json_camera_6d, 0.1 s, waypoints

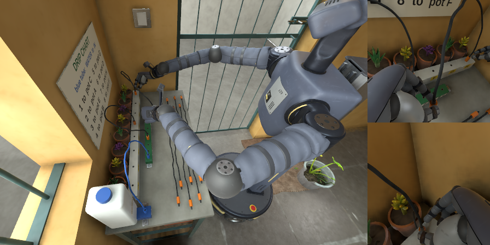R -294 -222 1029, -55 78 30, -60 -63 49, 5, tips 15 32 124, 16 61 125, 6 43 71, -10 40 64, -22 40 56. L -145 -61 814, 13 -10 99, 99 -5 -14, 1, tips 16 -35 124, 16 -59 125, 7 -45 63, -10 -43 56, -22 -42 51. Base. Camera 751, 6 -66 -75
{"right": {"position": [-0.294, -0.222, 1.029], "rotation": [-0.572, -0.091, -0.815, -0.605, -0.625, 0.494], "gripper": 0.005, "thumb": [0.015, 0.032, 0.124], "index": [0.016, 0.061, 0.125], "middle": [0.006, 0.043, 0.071], "ring": [-0.010, 0.040, 0.064], "little": [-0.022, 0.040, 0.056]}, "left": {"position": [-0.145, -0.061, 0.814], "rotation": [-0.067, -0.993, -0.095, 0.989, -0.054, -0.138], "gripper": 0.001, "thumb": [0.016, -0.035, 0.124], "index": [0.016, -0.059, 0.125], "middle": [0.007, -0.045, 0.063], "ring": [-0.010, -0.043, 0.056], "little": [-0.022, -0.042, 0.051]}, "base": [0.000, 0.000, 0.000]}

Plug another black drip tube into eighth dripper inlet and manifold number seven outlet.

{"right": {"position": [-0.229, -0.269, 0.991], "rotation": [-0.496, -0.071, -0.865, -0.699, -0.558, 0.447], "gripper": 0.009, "thumb": [0.015, 0.029, 0.125], "index": [0.015, 0.065, 0.125], "middle": [0.006, 0.043, 0.073], "ring": [-0.010, 0.040, 0.065], "little": [-0.022, 0.040, 0.059]}, "left": {"position": [-0.146, -0.066, 0.817], "rotation": [-0.200, -0.975, -0.099, 0.959, -0.174, -0.222], "gripper": 0.000, "thumb": [0.018, -0.050, 0.119], "index": [0.018, -0.045, 0.121], "middle": [0.007, -0.045, 0.063], "ring": [-0.011, -0.044, 0.055], "little": [-0.021, -0.041, 0.051]}, "base": [0.000, 0.000, 0.000]}
